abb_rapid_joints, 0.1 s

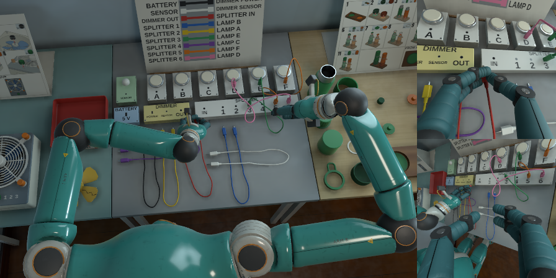R joints 146 121 -100 112 -54 76 -73, 437 -361 284, 34 47 -81, 17 -88 -44, 21, tips 0 -19 146, 12 18 147, -12 19 147. L joints 114 23 -87 102 -139 82 20, 528 -127 77, 69 -16 -71, -9 -99 13, 0, tips 0 8 144, 12 -1 143, -12 -13 147. Torso joints 391. Base. Camera -19 -120 1270, 37 -3 -93, -8 -100 0
T_ROB_R: MoveAbsJ [145.9,120.9,-100.1,112.1,-54.5,76.1,-72.9], vmax, fine, tool0;
T_ROB_R: g_MoveTo 20.9;
T_ROB_R: Set_thumb [0.0,-19.4,145.5];
T_ROB_R: Set_index [11.5,18.3,146.7];
T_ROB_R: Set_middle [-11.5,18.9,146.7];
T_ROB_L: MoveAbsJ [114.4,23.4,-86.7,102.2,-138.8,82.3,19.7], vmax, fine, tool0;
T_ROB_L: g_MoveTo 0.0;
T_ROB_L: Set_thumb [0.0,7.9,143.9];
T_ROB_L: Set_index [11.5,-0.8,143.2];
T_ROB_L: Set_middle [-11.5,-12.8,147.2];
Set_torso [390.9];
Set_base [0.0,0.0,0.0];

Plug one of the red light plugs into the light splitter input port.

T_ROB_R: Set_thumb [0.0,-19.6,145.6];
T_ROB_R: Set_index [11.5,18.3,146.9];
T_ROB_R: Set_middle [-11.5,19.5,147.0];
T_ROB_L: MoveAbsJ [110.3,26.9,-79.0,100.0,-133.6,76.5,23.8], vmax, fine, tool0;
T_ROB_L: g_MoveTo 0.4;
T_ROB_L: Set_thumb [0.0,-5.1,136.9];
T_ROB_L: Set_index [11.5,4.2,140.2];
T_ROB_L: Set_middle [-11.5,4.1,139.2];
Set_base [0.0,-0.1,0.0];
